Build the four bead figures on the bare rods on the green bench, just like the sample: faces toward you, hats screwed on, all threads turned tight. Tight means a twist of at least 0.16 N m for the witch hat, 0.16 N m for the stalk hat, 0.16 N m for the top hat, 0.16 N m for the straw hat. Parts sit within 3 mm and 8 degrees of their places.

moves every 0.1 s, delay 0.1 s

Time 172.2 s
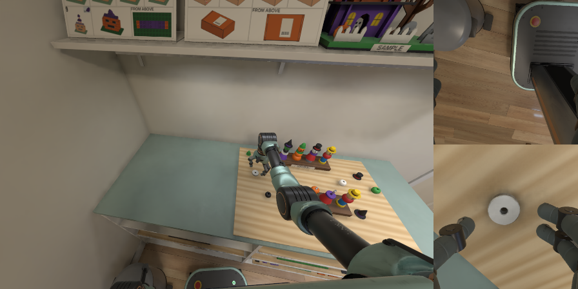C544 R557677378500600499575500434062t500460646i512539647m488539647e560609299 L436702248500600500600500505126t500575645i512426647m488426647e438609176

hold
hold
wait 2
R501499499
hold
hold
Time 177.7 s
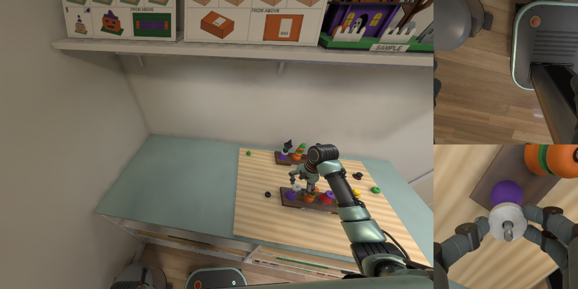C544 R595658341500600500552500415030t500477645i512524646m488524646e602617264 L436702248500600500600500505126t500575645i512426647m488426647e438609176

R499521499
R499512499
R500505499
hold
hold
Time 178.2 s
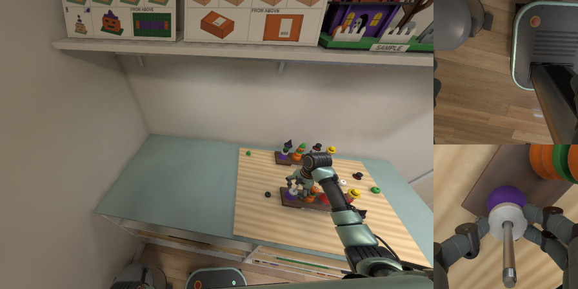C544 R595668340500600500552500415030t500477645i512524646m488524646e598620262 L436702248500600500600500505126t500575645i512426647m488426647e438609176

hold
R499498500t500507498i500495499m500494499
Rt500500499i500499500m500499500
R499497500t500499500i500501500m500501500
R499496499t500498500i500503500m500503500
R494491496500501501500t500497500i500504500m500504500
R486489492499501502500t500491500i500508500m500508500
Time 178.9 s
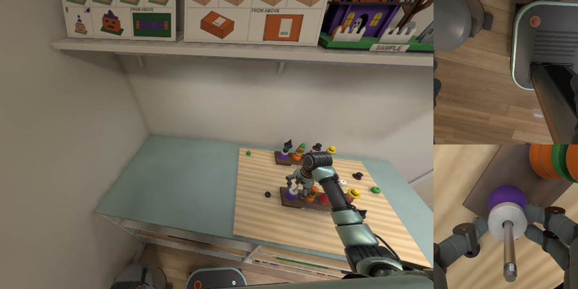C544 R594667340500600500552500415035t500474645i512526647m488527647e599620262 L436702248500600500600500505126t500575645i512426647m488426647e438609176

R472496492497502505500t500490500i500509500m500508500
R460507495495504508500t500493500i500506500
R456516505495504509500
R458521514496504508500m500501500
R467520515496503507500
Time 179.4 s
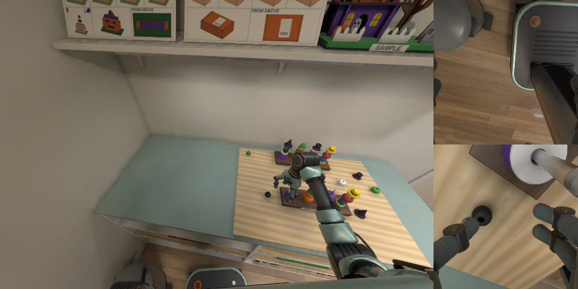C544 R576670340488599493547500412053t500464645i512535647m488535647e589624264 L436702248500600500600500505126t500575645i512426647m488426647e438609177

R476515512497502505500
R488508506
hold
hold
hold
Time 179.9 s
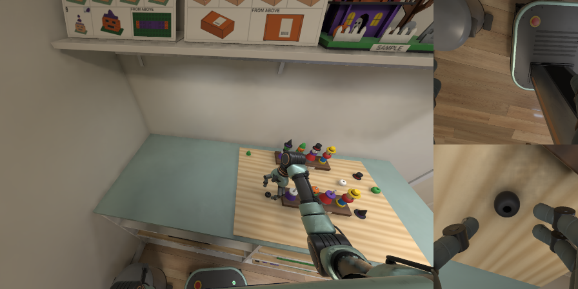C544 R568676344482598490545499411053t500464645i512535647m488535647e579626270 L436702248500600500600500505126t500575645i512426647m488426647e438609176

hold
hold
R500509499t500508500i500492500m500491500
R500518499500500501500t500512500i500488500m500488500
R499520499t500512500i500488500m500488500
R500515500t500508500
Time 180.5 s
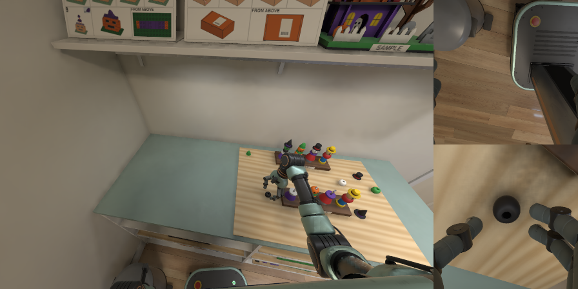C544 R568680344481598490545499411041t500471645i512529647m488528647e579626270 L436702248500600500600500505126t500575645i512426647m488426647e438609176

R500509499t500506499i500495499m500494499
R500503499t500502500i500497500m500497500
Rt500505499i500496499m500496499
Rt500513496i500490497m500490497
Rt500521491i500484494m500484494
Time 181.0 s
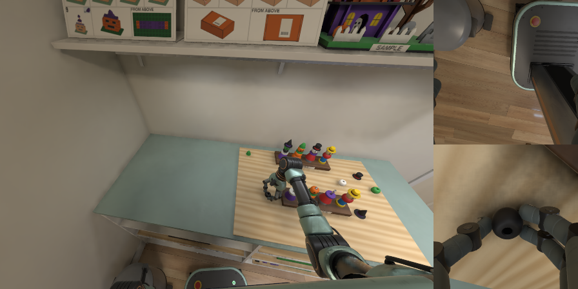C544 R568685344481598490545500411025t500479645i512521647m488520647e578626270 L436702248500600500600500505126t500575645i512426647m488426647e438609176

hold
Rt500518493i500485495
Rt500516493i500486495m500486495
R500497499t500515494i500487496
R500486499m500487496
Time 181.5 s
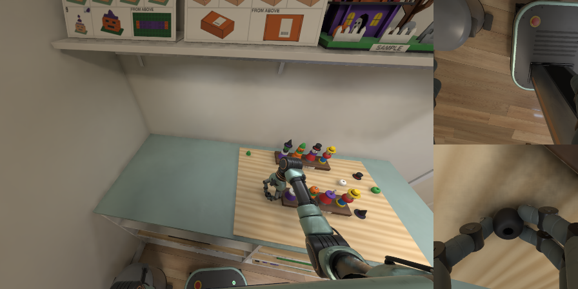C544 R568685344481598490545500411021t500481644i512519646m488519646e578626270 L436702248500600500600500505126t500575645i512426647m488426647e438609176

R500474499
R500461500
R500453499501501500500t500514495
R505450498505501499500i500488496
R511451497509501499500
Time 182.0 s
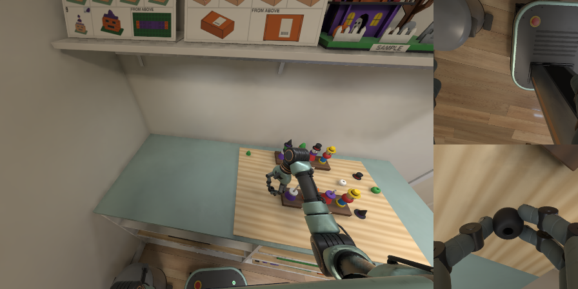C544 R568667344481598492544501410021t500481645i512519646m488519646e581625270 L436702248500600500600500505126t500575645i512426647m488426647e438609176

R523458495507501499500m500488496
R534466494
R542476495498500500500
R545483496495499501500t500513495i500489497m500489497
R538489496493499502500
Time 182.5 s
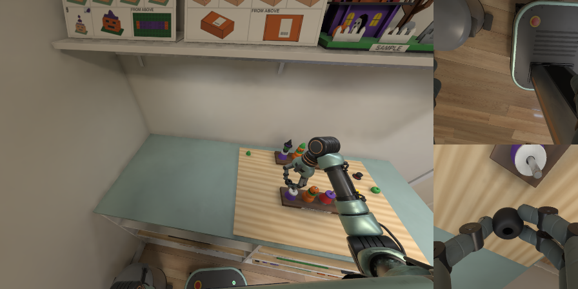C544 R585648342483599498543506410021t500481645i512519646m488519646e601616268 L436702248500600500600500505126t500575645i512426647m488426647e438609177

R529492497494499502500
R515496498496499501500
R504498498i500490496
R499499499500500499500
Rt500512496i500490497m500490497
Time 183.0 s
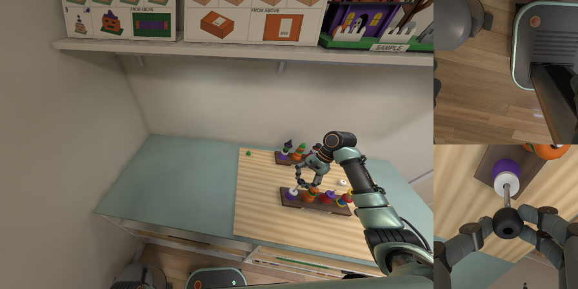C544 R595646341481598490544500410021t500481645i512519646m488519647e609609270 L436702248500600500600500505126t500575645i512426647m488426647e438609176

hold
R499500499
R499503498
R499506498
R499508499
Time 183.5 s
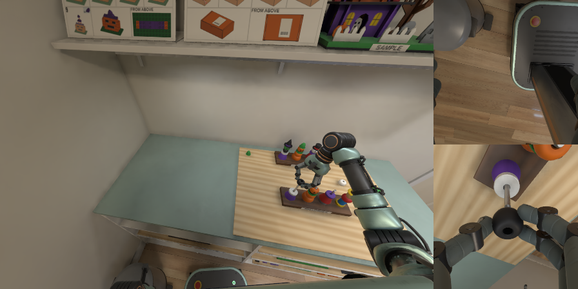C544 R595647341481598491544500410022t500480645i512519646m488519647e609609269 L436702248500600500600500505126t500575645i512426647m488426647e438609176

R499508499
R499508499t500511496i500491497m500491497
R499510499
R499515499
R500520499
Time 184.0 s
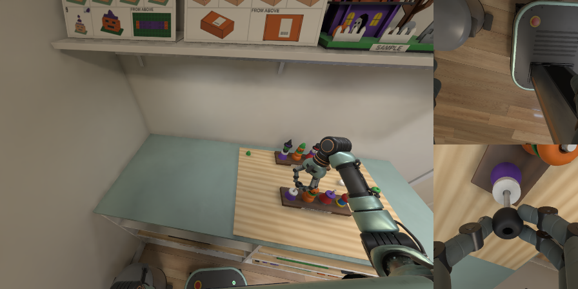C544 R595653340481598491544500410022t500480645i512519646m488519647e607611268 L436702248500600500600500505126t500575645i512426647m488426647e438609176

R500523499
R499523499
R499517500
R500510500
R499504499
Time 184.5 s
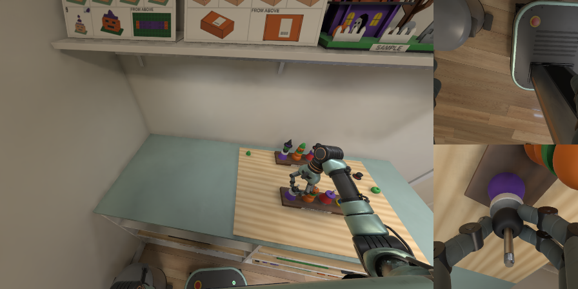C544 R595664341481598491544500410022t500480645i512519646m488519647e603615267 L436702248500600500600500505126t500575645i512426647m488426647e438609176

R499501499
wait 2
Rt500506498i500496499m500495499
R500498499t500501500i500499500m500499500
R500497499t500498500i500501500m500502500
R499495499t500497500i500503500m500503500
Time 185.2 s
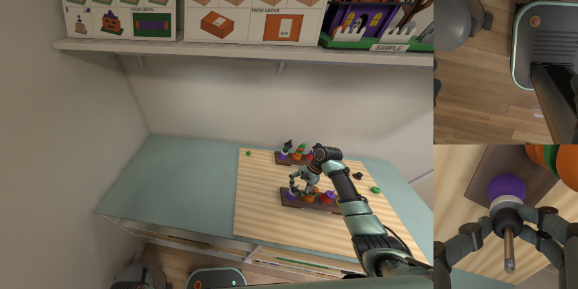C544 R595665341481598491544500410023t500480645i512520647m488520647e603615267 L436702248500600500600500505126t500575645i512426647m488426647e438609176

R499484499t500497500i500504500m500504500
R502471498500499500500t500493500i500508500m500508500
R513462492501492499500t500491500i500509500m500509500
R526458484501485498500
R536464478501482498500
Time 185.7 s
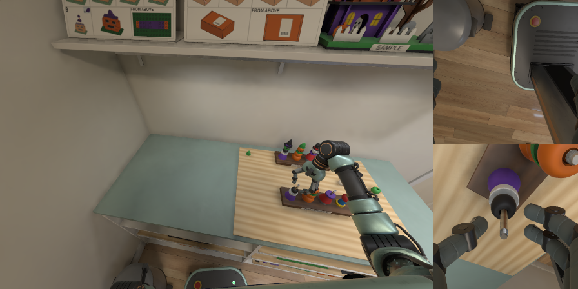C544 R598654339483598491549500413039t500472645i512527647m488528647e609611266 L436702248500600500600500505126t500575645i512426647m488426647e438609176

R541471475501481498500
R536485478501485499500
R526497484501490499500
R512502491
R503501497500498500500
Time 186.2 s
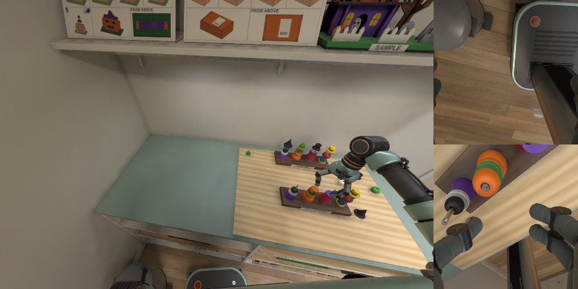C544 R616642329489599489571500430046t500468645i512531647m488531647e627591257 L435702248500600500600500505126t500575645i512426647m488426647e437609177

hold
hold
hold
B498498507
B496496519
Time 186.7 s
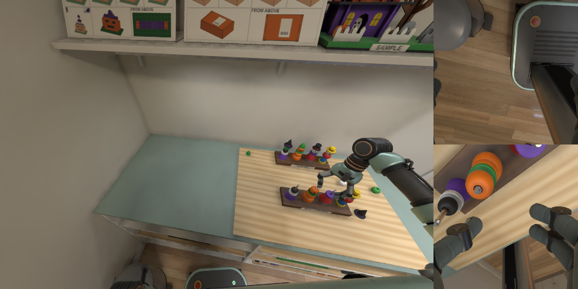C544 R617643328489599488573500431046t500468645i512531647m488531647e628589256 L436702248500600500600500505126t500575645i512426647m488426647e438609176

B493493532
R500498499 B490490543
B487488555
B486486563
B485485569
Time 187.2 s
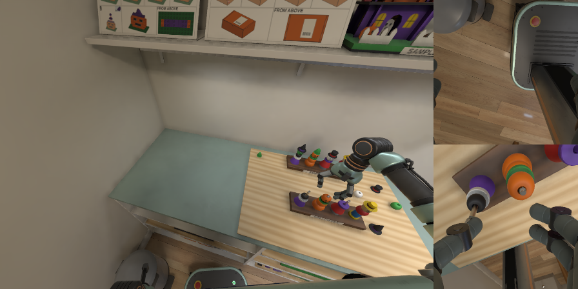C544 R617643328489599488573500431046t500468645i512531647m488531647e629589258 L436702248500600500600500505126t500575645i512426647m488426647e440609174

B484483574
B484483575
B484483574
B484484571
B486486564
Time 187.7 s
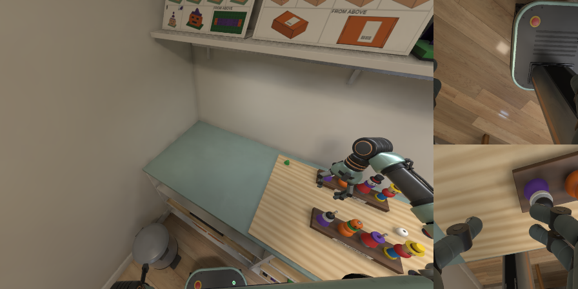C544 R617643328489599488573500431046t500468645i512531647m488531647e628590256 L436702248500600500600500505126t500575645i512426647m488426647e438609176

B488488556
B490490546
B492492534
B496496520
B498498509
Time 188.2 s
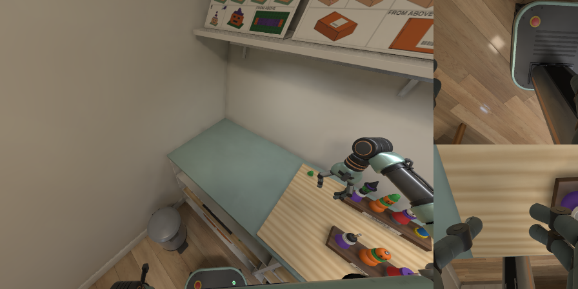C544 R617643328489599488573500431046t500468645i512531647m488531647e628590256 L436702248500600500600500505126t500575645i512426647m488426647e437609177

B498498509
B496494519
B494489533
B491485546
B489482556
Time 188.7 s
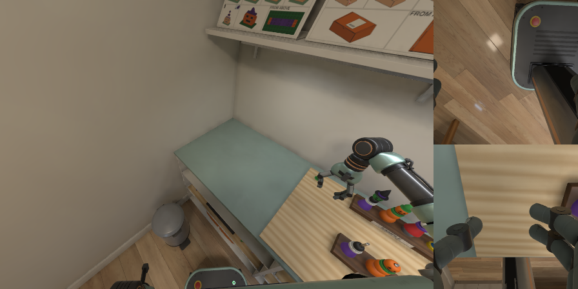C544 R618643328489599488573500431046t500468645i512531647m488531647e630589255 L436702248500600500600500505126t500575645i512426647m488426647e439609176

B488479565
B487477572
B487476574
B487475575
B488477571
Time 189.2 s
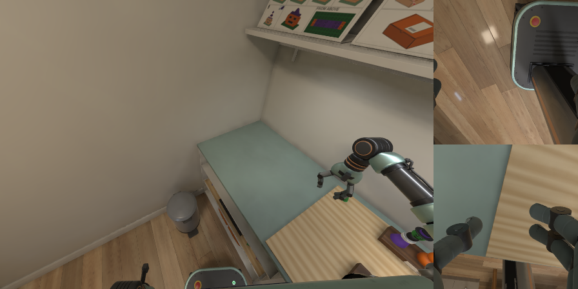C544 R617643328489599488573500431046t500468645i512531647m488531647e629589256 L436702248500600500600500505126t500575645i512426647m488426647e438609177

B488479568
B489481561
B490483553
B492486543
B495491529
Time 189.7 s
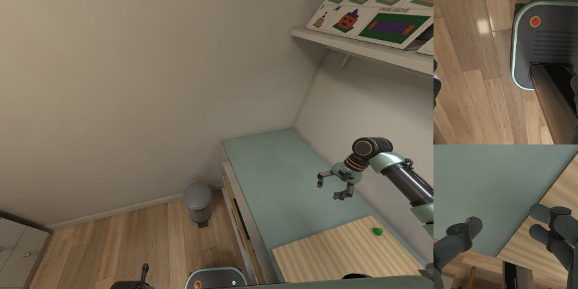C544 R617643328489599488573500431046t500468645i512531647m488531647e628590256 L436702248500600500600500505126t500575645i512426647m488426647e437609177

B497496515
hold
hold
hold
hold
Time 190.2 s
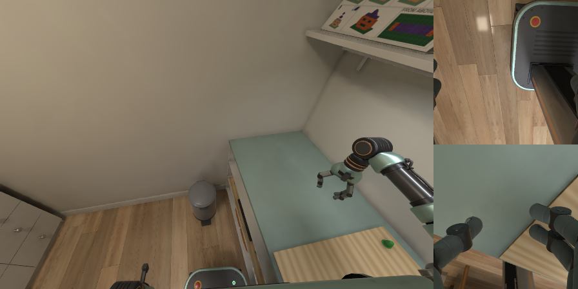C544 R617643328489599488573500431046t500468645i512531647m488531647e628590256 L436702248500600500600500505126t500575645i512426647m488426647e437609176

hold
hold
hold
hold
R509504493501495499500
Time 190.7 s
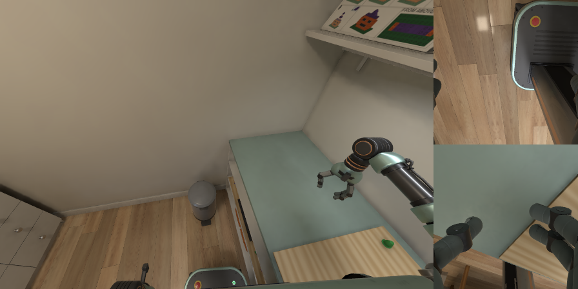C544 R617643328489599488573500431046t500468645i512531647m488531647e628589256 L436702248500600500600500505126t500575645i512426647m488426647e437609176

R522510486501490499500
R533515479499485499500
R539517476497482499500
R542519475496480500500
R542520475496480501500
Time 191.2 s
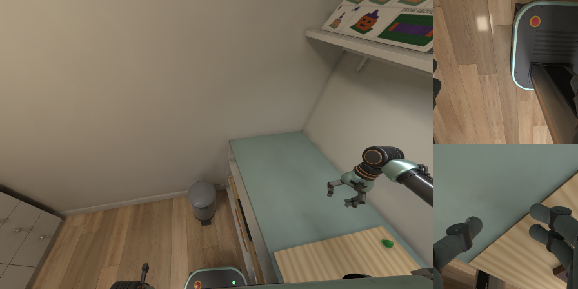C544 R630649320493599485585498448046t500468645i512531647m488531647e633579251 L436702248500600500600500505126t500575645i512426647m488426647e437609177

R541519475496481502500
R541519474497481502500
R542520473500481503500
R543519473502481503500
R542518474504481503500
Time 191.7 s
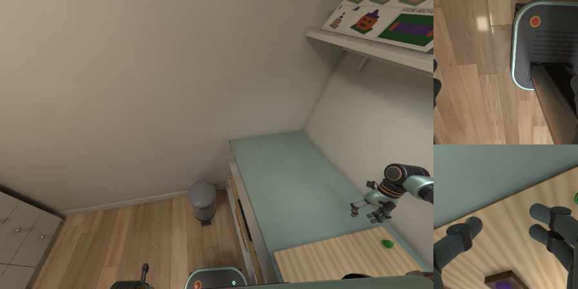C544 R654661306495597478598501481046t500468645i512531647m488531647e635576248 L436702248500600500600500505126t500575645i512426647m488426647e437609176

R541519475505481503500
R540519474509481502500
R540520474512481500500
R535515478513484498500
R524511483511488497500
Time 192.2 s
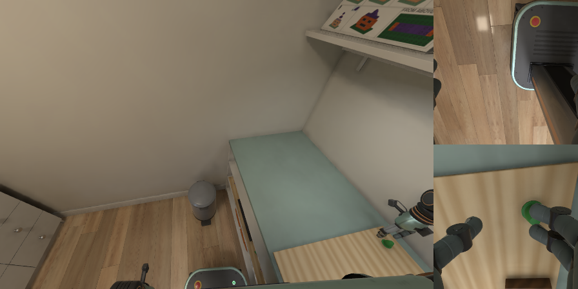C544 R677672293497599490598505517046t500468645i512531647m488531647e635575244 L435702248500600500600500505126t500575645i512426647m488426647e437609176

R513504491506493497500
hold
hold
hold
R499499500
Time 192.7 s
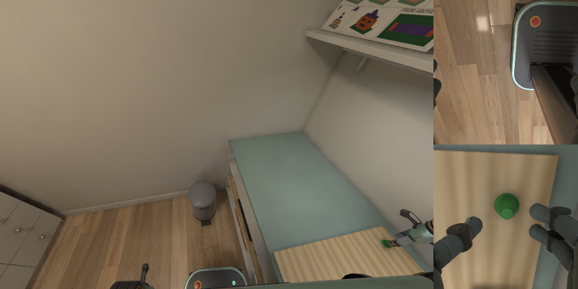C544 R684675289500600500596500528046t500468645i512531647m488531647e636573243 L435702248500600500600500505126t500575645i512426647m488426647e437609177

hold
R499504499t500508500i500491500m500491500
R499515498t500512500i500488500m500487500
R499521499t500512500i500488500m500487500
R499520500t500506500i500495500m500495500
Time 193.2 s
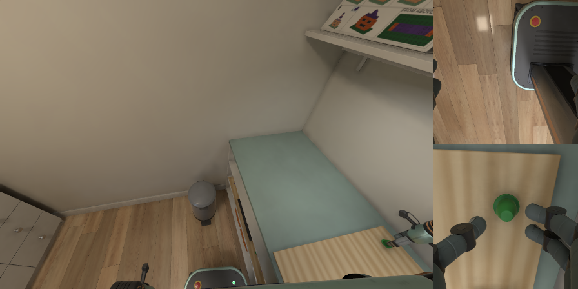C544 R684678289500600500596500528033t500474645i512525647m488525647e634579242 L435702248500600500600500505126t500575645i512426647m488426647e437609177

R499513500t500507498i500494498m500494498
R498506500t500503500i500496500m500496500
R499501500t500505499i500496499m500495499
Rt500513495i500490497m500489497
Rt500522490i500483493m500483493
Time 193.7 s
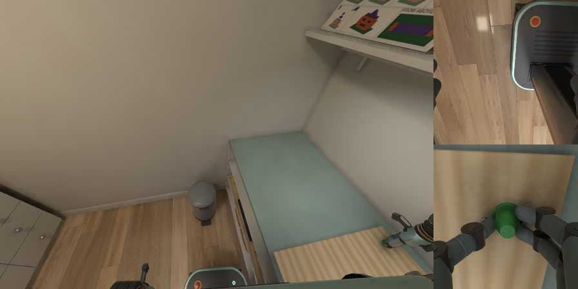C544 R684684289500600500596500528017t500482645i512517646m488516647e631587244 L436702248500600500600500505126t500575645i512426647m488426647e437609177

Rt500519491i500485494m500485494
Rt500519491i500485494m500485494
Rt500518492m500486495
Rt500517492i500486495
R497493502500498500500t500517493m500487495
R492483505500495500500i500487495
R480480512500485500500t500514494m500489496
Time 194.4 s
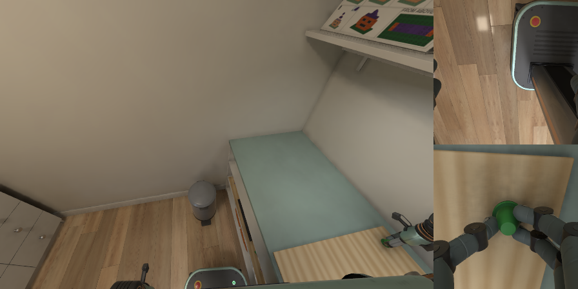C544 R684683289500600500595500530011t500486644i512515646m488513646e631586244 L436702248500600500600500505126t500575645i512426647m488426647e437609177

R464484522500470500500t500512495i500488496m500490496
R454488529500460500500t500511495i500489496m500491496
R451491531500457501500t500510496
R451492531500456501500t500509496i500490496m500492496
R453492530500457501500m500493497
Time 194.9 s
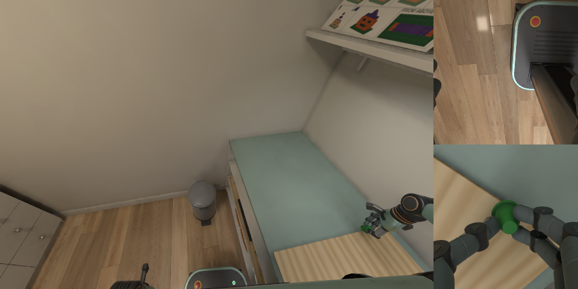C544 R663676302500600500559500581010t500486644i512515646m488513646e636571243 L436702248500600500600500505126t500575645i512426647m488426647e437609177

R454492529500458501500t500509497i500491497
R453492531501458500500
R453492531501458500500
R452492531500457500500
R458493527500462500500
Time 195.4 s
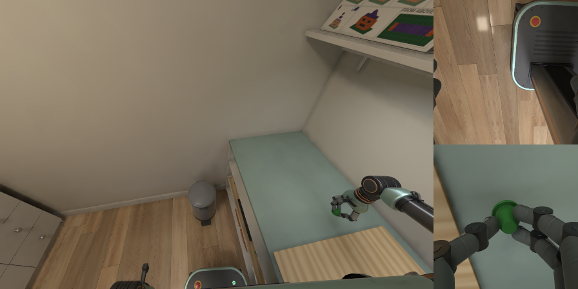C544 R638672319500600500483500599011t500486644i512515646m488513646e632584244 L435702248500600500600500505126t500575645i512426647m488426647e437609177

R465494522500469500500t500508496i500492497m500494498
R477495514500480500500t500507497i500493497m500495498
R490497505500492500500
hold
hold
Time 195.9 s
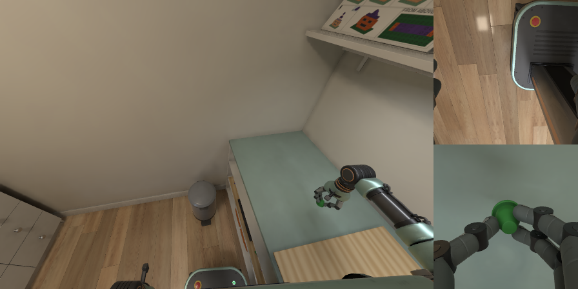C544 R625670327500600500446500584011t500486644i512515646m488513646e624599248 L436702248500600500600500505126t500575645i512426647m488426647e438609176

hold
R500497500500500500500t500508497i500492498m500494498 L499497500
R499490500e500491500 L499491500e500491500
R499482500e500482500 L499483499e500482500
R499477499e500478500 L499478499e500478500
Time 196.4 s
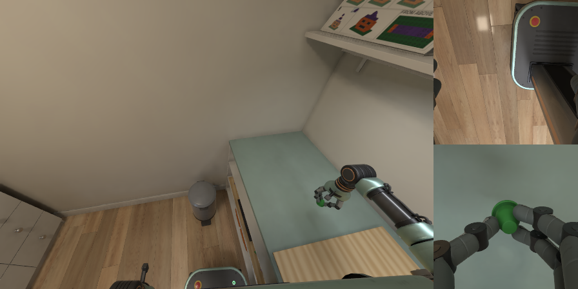C544 R625670327500600500446500584011t500486644i512515646m488513646e624600248 L436701248500600500600500505126t500575645i512426647m488426647e437610176

R499478499e500478500 L499478499e500479500
R499482499e499482500 L499483500e501482501
R499490499t500506497i500493497m500496498e499490500 L499491500e501489501
hold
hold
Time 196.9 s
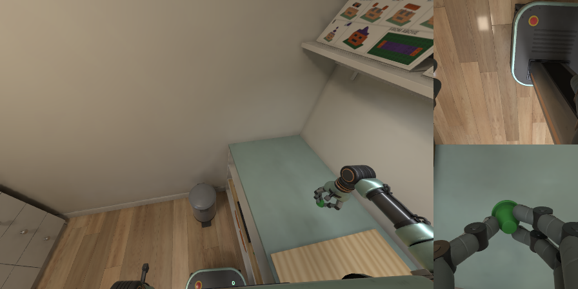C544 R625671327500600500446500584011t500486644i512515646m488513646e624599249 L436702248500600500600500505126t500575645i512426647m488426647e438609177

Rt500508497
Rt500510497i500492497m500494498
Rt500510496i500491497
Rt500510496i500490496m500493497 B495500497
B482499489
Rt500509497i500491497m500493498 B466498480
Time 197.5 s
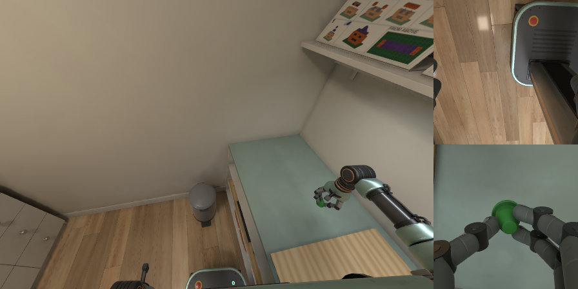C544 R625671326500600499446500584011t500486644i512515646m488513646e624599248 L436702247500600500600500505126t500575645i512426647m488426647e438609176

Rt500508497m500494498 B453498472
B446498468
Ri500492497 B444498466
Rt500507497m500495498 B448498469
B458499474
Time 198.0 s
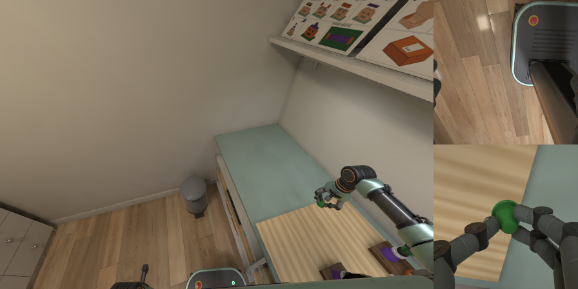C544 R625670327500600500446500584011t500486644i512515646m488513646e623599254 L435701249499600501600500505126t500575645i512426647m488426647e437609180

Ri500493497 B473500483
Rt500506498 B488500492
B492498495
B482495489
B466493479
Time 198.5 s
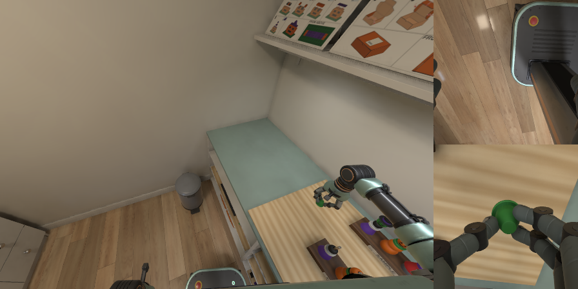C544 R625670327500600500446500584011t500486645i512515646m488513646e624600249 L436702248500600500600500505126t500575645i512426647m488426647e438609176

L502498492 B453491472
R502495488 B445489468
L500499494 B443489468
B449490471
B460492476
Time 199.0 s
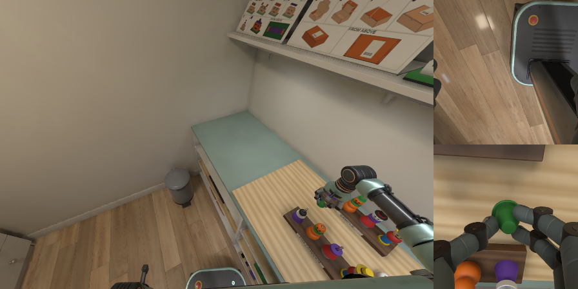C544 R625670328500600500446500584011t500485645i512515646m488513646e622599255 L435701249499600501600500505126t500575645i512426647m488426647e436608181

B475495484
B488498492
B492497494
B483493488
B467487478
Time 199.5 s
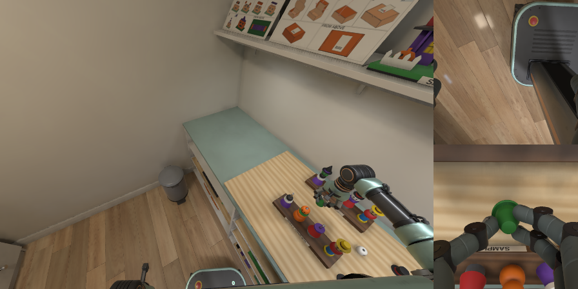C544 R625670327500600500446500584011t500485645i512515646m488513646e624600249 L436702248500600500600500505126t500575645i512426647m488426647e438609176

Rt500507497i500493498m500496499 B454482471
B448480467
B448480467
B452482470
B463486476
